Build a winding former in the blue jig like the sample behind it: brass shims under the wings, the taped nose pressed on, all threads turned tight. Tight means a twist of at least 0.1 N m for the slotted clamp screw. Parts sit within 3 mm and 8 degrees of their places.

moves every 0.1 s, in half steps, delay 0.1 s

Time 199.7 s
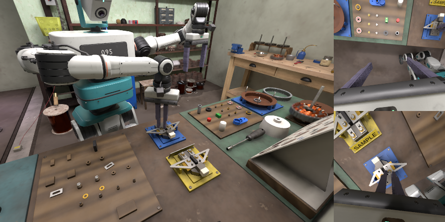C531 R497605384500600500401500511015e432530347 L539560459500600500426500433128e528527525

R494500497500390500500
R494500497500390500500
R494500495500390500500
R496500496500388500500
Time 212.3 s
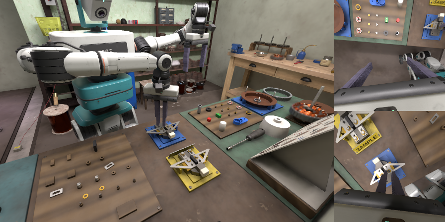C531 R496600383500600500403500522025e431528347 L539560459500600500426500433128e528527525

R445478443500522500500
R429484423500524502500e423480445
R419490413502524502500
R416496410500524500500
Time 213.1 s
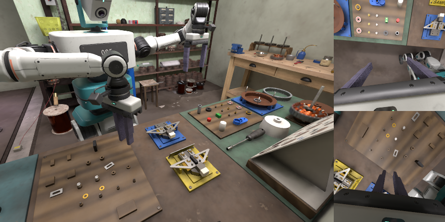C531 R464596349501600500416501555026e395525326 L539560459500600500426499433128e528527525

R443522441500522502500
R465526461500518502500
R482526480500514502500
R493520491
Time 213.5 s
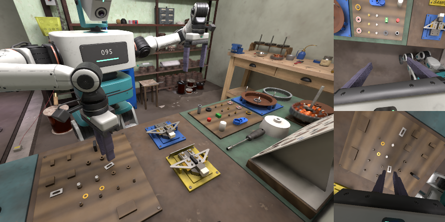C531 R453601338500600500426500567026e380528323 L539560459500600500426500433128e528527525

R498512498
hold
hold
hold
hold
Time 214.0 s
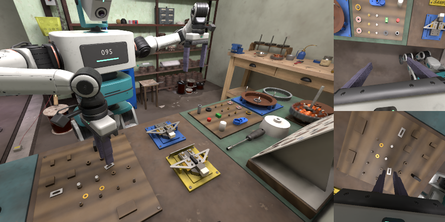C531 R453603337500600500427500568026e379529323 L539560459500600500426500433128e528527525

hold
R502510502
R504522502e506500501
R502534502
R500538500
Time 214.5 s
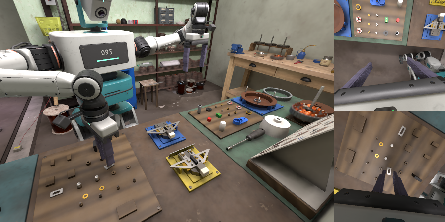C531 R453606338500600500427500568026e380530323 L539560459500600500426500433128e528527525

R500530500
R500518500
hold
hold
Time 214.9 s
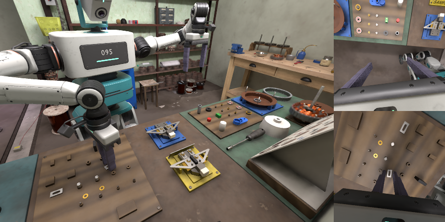C531 R453612338500600500427500568026e381532323 L539560459500600500426500433128e528527525

hold
R500500500500498500474
hold
hold
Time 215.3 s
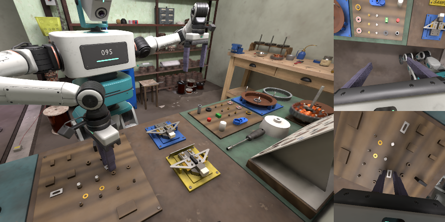C531 R453612338500600500426500568026e381532323 L539560459500600500426500433128e528527525

hold
hold
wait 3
R500490500
R500478500
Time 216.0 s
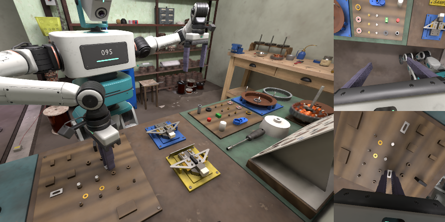C531 R453612338500600500426500568014e381532323 L539560459500600500426500433128e528527525

R500464500
R502454502
R509450513500488500500
R522454528500474500500
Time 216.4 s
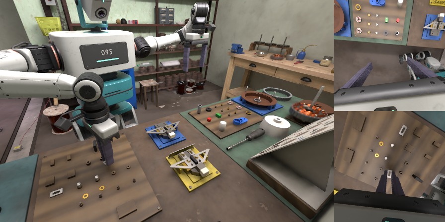C531 R453605338500600500426500568014e380529323 L539560459500600500426500433128e528527525

R542462552500460500500
R558472573500452500500
R569482586500448500500
R572490593500446500500e596488529
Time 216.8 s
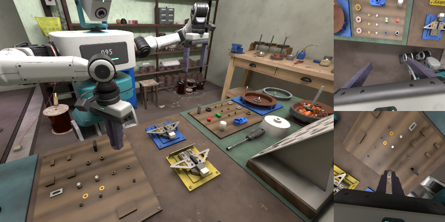C531 R461596349500600500411500545014e390526325 L539560459500600500426500433128e529527525

R574498595500446500500e597490537
R574502595500446498500
R574506595502446498500
R572510591502448498500
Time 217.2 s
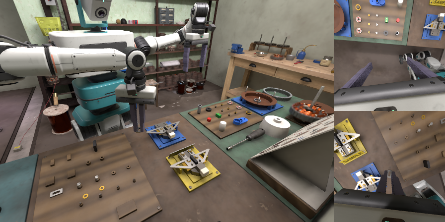C531 R478595369499600499400499505014e412524333 L539560459500600500426500433128e528527525

R561514580500448498500
R549520563500448498500
R531524539500458498500
R516524520500470498500
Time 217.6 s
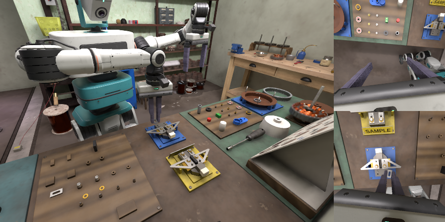C531 R491598387499600500406499465014e429527345 L539560459500600500426500433128e528527525

R505522507500484500500
R502518502500496500500
R500512500
R500508500
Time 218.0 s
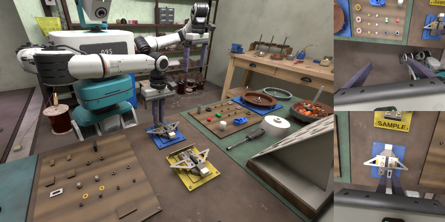C531 R493603389500600500412500452014e432530347 L539560459500600500426500433128e528527525

hold
R500502500
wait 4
R498502500
R498506500
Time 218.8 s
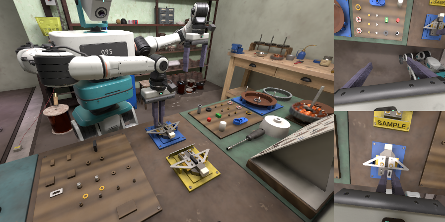C531 R493604389500600500412500453014e432531347 L539560459500600500426500433128e528527525

R500510500
R500512500
R500510500500498500500
hold
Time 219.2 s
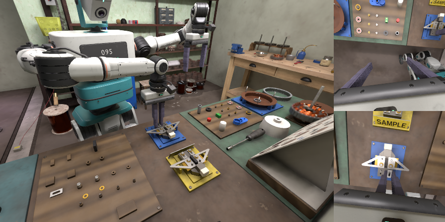C531 R493606389500600500412500453014e432532347 L539560459500600500426500433128e528527525

hold
R500502500500500500510
R500502500500500500506
hold
hold
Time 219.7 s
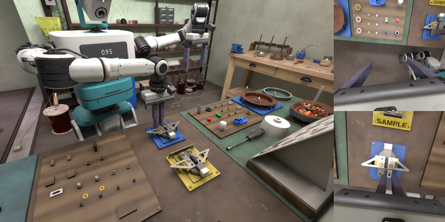C531 R493607389500600500412500452015e432532347 L539560459500600500426500433128e528527525

hold
hold
R500500500
R500494500
R500488500
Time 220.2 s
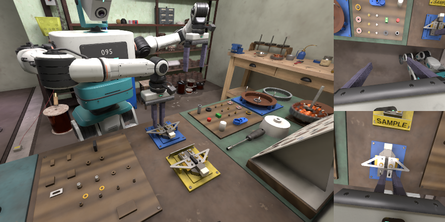C531 R493607389500600500412500452020e432532347 L539560459500600500426500433128e528527525

R500478500
R498470498500500500504
R491468485
R483468466
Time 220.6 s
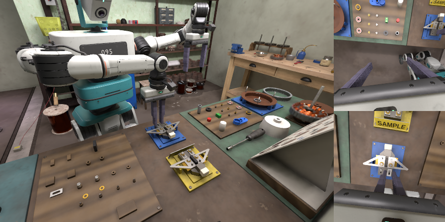C531 R493602389500600500412500452020e431530347 L539560459500600500426500433128e528527525

R467474439
R455480418
R446486403
R441492394
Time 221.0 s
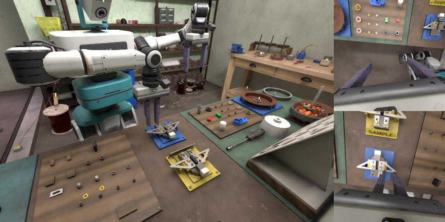C531 R486596377500600500412500452024e421527338 L539560459500600500426500433128e528527525

R440496390e412496454
R440498390
R440500390
R440506390
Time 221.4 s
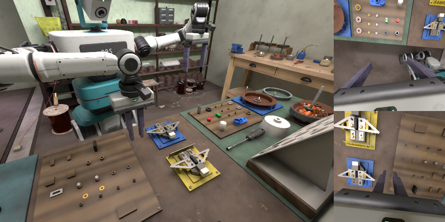C531 R473595353501600500412501452024e402527328 L539560459500600500426500433128e528527525

R440508390
R441512394
R450516409
R460522428
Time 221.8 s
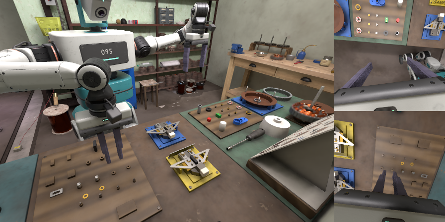C531 R460597329501600500412501452024e385529324 L539560459500600500426500433128e528527525

R474524454
R486524473
R497518490
R500512498
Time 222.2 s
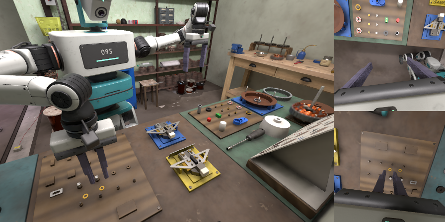C531 R454602318500600500412500452024e378532323 L539560459500600500426500433128e528527525

hold
hold
hold
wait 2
R500510500
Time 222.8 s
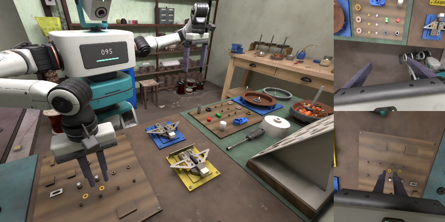C531 R454603318500600500412500452024e378533323 L539560459500600500426500433128e528527525

R500522500
R500534500e502504500
R500540500e500506500
R500530500e500510500
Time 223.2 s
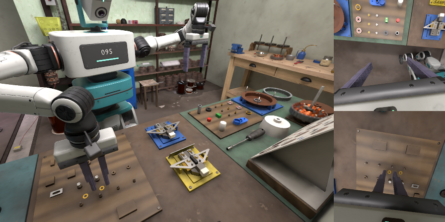C531 R453609318500600500412500452024e379534323 L539560459500600500426500433128e528527525

R500518500e498508500
Re498504500
R500502500
hold
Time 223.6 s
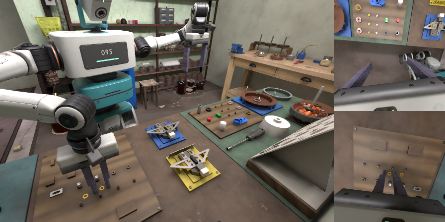C531 R454612318500600500412500452024e379536323 L539560459500600500426500433128e529527525

R500500500500500500495
hold
hold
hold
R500500500500500500495
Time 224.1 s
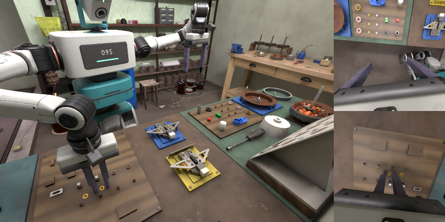C531 R454612318500600500412500452020e379536323 L539560459500600500426500433128e529527525

hold
R500500500500500500495
hold
R500500500500500500496
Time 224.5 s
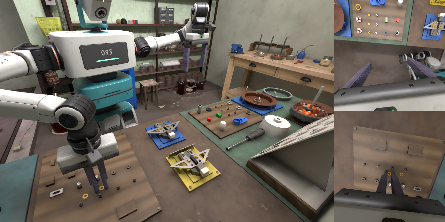C531 R453612318500600500412500452013e379536323 L539560459500600500426500433128e528527525

hold
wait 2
R500490500
R500478500
R500464500
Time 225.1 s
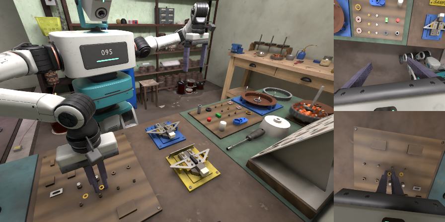C531 R453611318500600500412500452013e379535323 L539560459500600500426500433128e529527525

R502454502
R509452515
R519456536
R535464563
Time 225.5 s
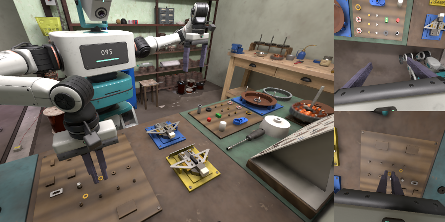C531 R455601320500600500412500452013e379532323 L539560459500600500426500433128e528527525

R547472586
R553482603
R557488607e575482517
R559494610
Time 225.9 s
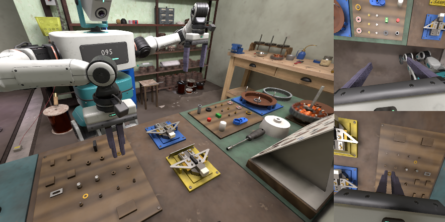C531 R465596340500600499412499452013e390529325 L539560459500600500426500433128e529527525

R558498612
R559502610
R559504610
R559508610
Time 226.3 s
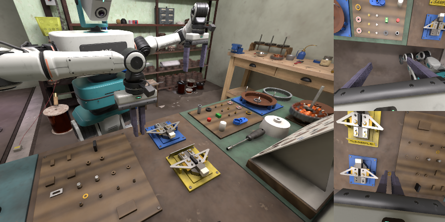C531 R478595364499600499412499452013e408526331 L539560459500600500426500433128e528527525

R557510605
R550514591
R540518574
R526522548
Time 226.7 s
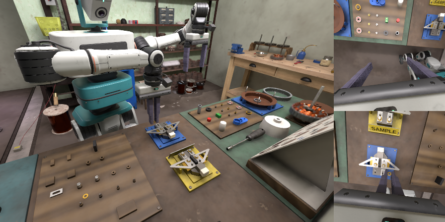C531 R490598385499600499412499452013e426527342 L539560459500600500426500433128e528527525

R514524525
R505524510
R502520502
R500514500
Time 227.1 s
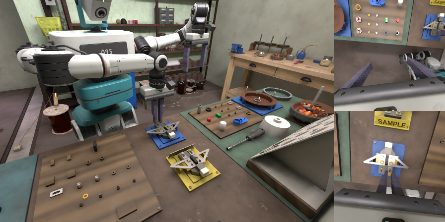C531 R492603391500600500412500452013e432530347 L539560459500600500426500433128e528527525

R500510500
hold
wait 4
R500500498
R500502498
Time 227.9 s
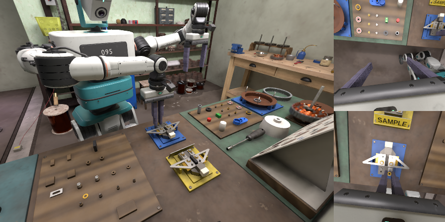C531 R492605391500600500412500452013e432531347 L539560459500600500426500433128e528527525

R500504498
R500504500
R500504500
hold
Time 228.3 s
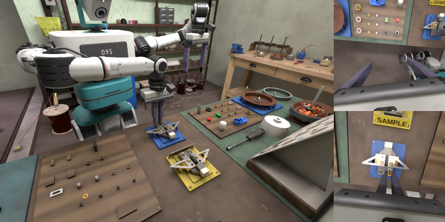C531 R492605390500600500412500452013e432531347 L539560459500600500426500433128e528527525

hold
R500500500500500500510
R500500500500500500506
hold
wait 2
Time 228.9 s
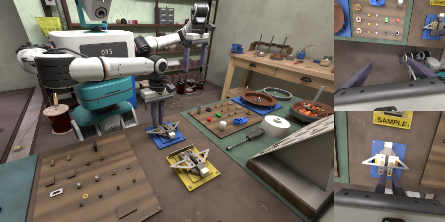C531 R492605390500600500412500452019e432532347 L539560459500600500426500433128e528527525

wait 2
R500496500
R500490500
R500482500
R500478498
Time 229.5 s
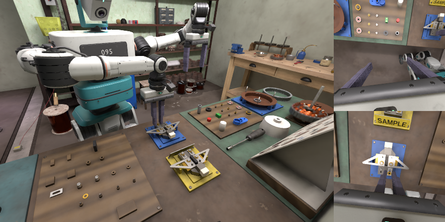C531 R492604390500600500412500452019e432531347 L539560459500600500426500433128e528527525

R493472487500496500500
R480470472500490500500
R464474449500486500500e455482462
R450480427500482500500e438488450
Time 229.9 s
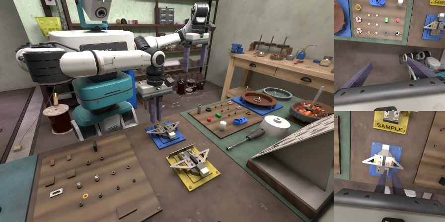C531 R490598386500600500415500448019e429528344 L539560459500600500426500433128e528527525

R440486410500480500500e419492443
R434492402500480502500
R431496399500482502500
R429498397500482502500
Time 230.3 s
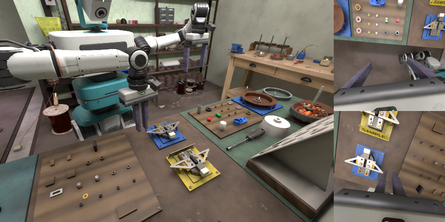C531 R476595366501600500423500436019e412526333 L539560459500600500426500433128e528527525

R431500397500480502500
R431504399500480502500
R431508399500482502500
R433512400500482502500e415508488
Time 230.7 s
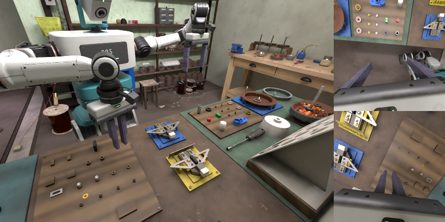C531 R461596344500600500434501425019e390529325 L539560459500600500426500433128e528527525

R442516412498480500500e430504496
R454520432498480500500e450512498
R472524457498484502500e468512499
R486524477498490502500e488510499
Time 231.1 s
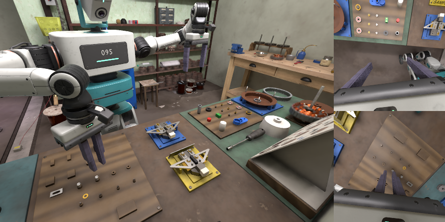C531 R449599326500600501445501417019e374531323 L539560459500600500426500433128e528527525

R495518490e492510499
R498510498500498500500e498502500
hold
hold
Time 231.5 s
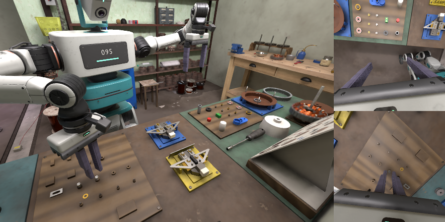C531 R448603324500600500448500415019e372533323 L539560459500600500426500433128e528527525

R500502500
hold
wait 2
R500506500
R498514500
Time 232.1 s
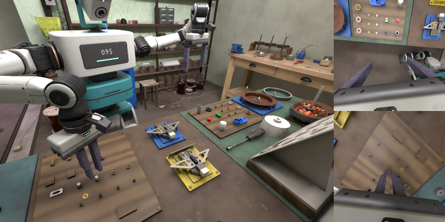C531 R448603324500600500448500415019e373533323 L539560459500600500426500433128e528527525

R498524500
R500528500
R500522500
R500512500
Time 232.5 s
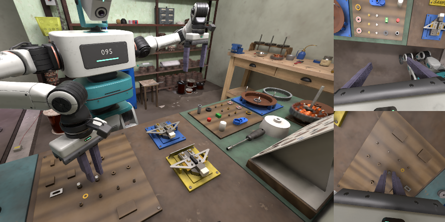C531 R447608324500600500448500415019e372535323 L539560459500600500426500433128e528527525

hold
R500502500
R500500500500500500494
hold
hold
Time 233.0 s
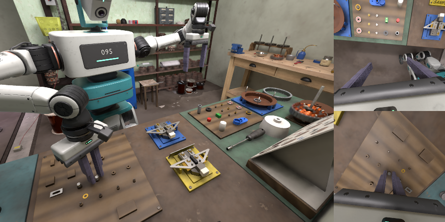C531 R447610324500600500448500415019e372536323 L539560459500600500426500433128e528527525

R502500500500500500495
hold
R500500500500500500497
hold
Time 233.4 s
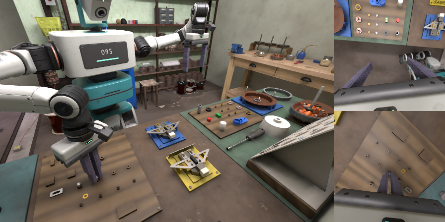C531 R447609324500600500448500415010e373536323 L539560459500600500426500433128e528527525

R500500500500500500497
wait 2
R500490500
R500478500
R500464500
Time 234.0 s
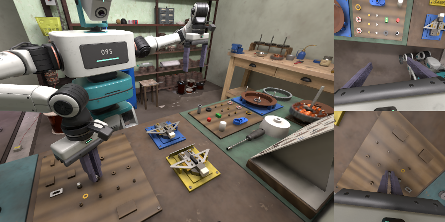C531 R447608324500600500448500415009e373535323 L539560459500600500426500433128e528527525

R502454504
R509452515500496500500
R521456530500490500500
R539464556500486500500
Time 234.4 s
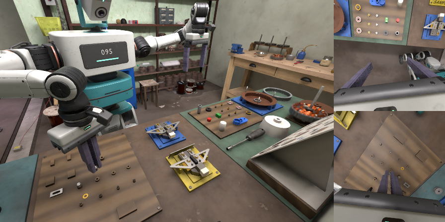C531 R449598327500600500450500413009e373532323 L539560459500600500426500433128e528527525

R555472579500482500500e566476506
R562482592500480500500
R566488598500482500500
R567494600502482500500
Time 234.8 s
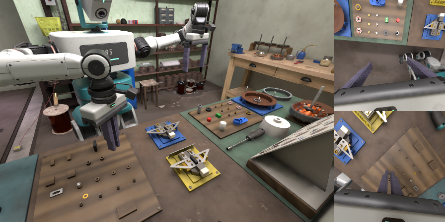C531 R461593344500600499462499407009e386527324 L539560459500600500426500433128e529527525

R570498599502480500500
R568502598500480498500
R567504600500480498500
R567506600502480498500
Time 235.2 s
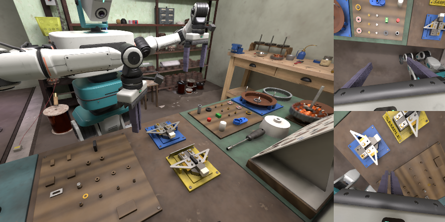C531 R476593366500600499476499403009e407526330 L539560459500600500426500433128e529527525

R568510596502482500500e585498556
R557516583500482500500
R544518566500482498500
R530522541500484498500
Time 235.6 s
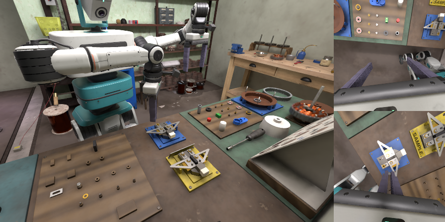C531 R489595386499600500491500400009e426527342 L539560459500600500426500433128e528527525

R518524522500488498500
R507522509
R500518502
R498512500
